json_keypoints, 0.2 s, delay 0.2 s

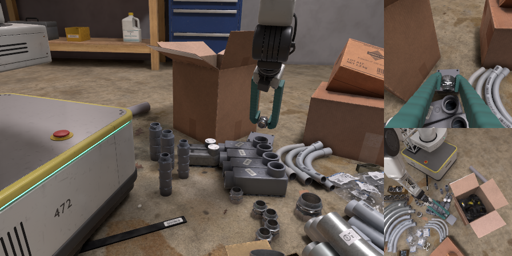R 686 -594 165, 66 2 -75, -15 -98 -16, 38. Camera -346 -636 545, 88 28 -39, 31 -95 2
{"arm": {"points": [606.1, -596.5, 255.0, 690.0, -565.8, 169.8, 681.4, -622.6, 160.7]}}

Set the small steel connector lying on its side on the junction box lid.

{"arm": {"points": [664.2, -607.8, 226.7, 736.9, -583.9, 133.7, 739.2, -603.8, 132.6]}}
